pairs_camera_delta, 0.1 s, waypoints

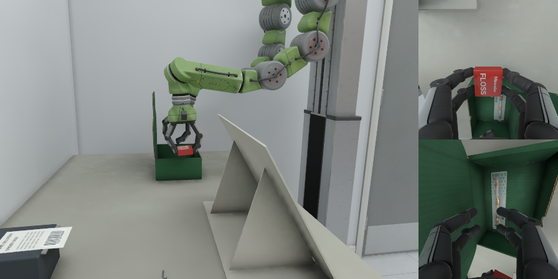R -144 -8 1214, -38 92 12, 91 35 22, 34, tips 19 -26 147, 18 23 147, -18 23 147, -18 -24 147. L -82 31 1029, 6 98 21, -99 8 -13, 45, tips 18 30 146, 18 -31 146, -18 -30 146, -18 31 146. Base. Camera 364, 1 -98 -20

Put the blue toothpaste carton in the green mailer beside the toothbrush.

R: position x=+87 y=-5 z=+46 rotation rx=+2.5 ry=+2.0 rz=-12.3 grip=+26 thumb thumb_x=+0 thumb_y=-12 thumb_z=+0 index index_x=+0 index_y=+15 index_z=+0 middle middle_x=+0 middle_y=+15 middle_z=+0 ring ring_x=+0 ring_y=-14 ring_z=-1 | L: position x=-1 y=+0 z=+2 rotation rx=-0.1 ry=-0.7 rz=+0.0 grip=-15 thumb thumb_x=+0 thumb_y=-9 thumb_z=-2 index index_x=+0 index_y=+13 index_z=-3 middle middle_x=+0 middle_y=+13 middle_z=-3 ring ring_x=+0 ring_y=-12 ring_z=-3 | base forward=+0 left=+0 turn_left=+0.0
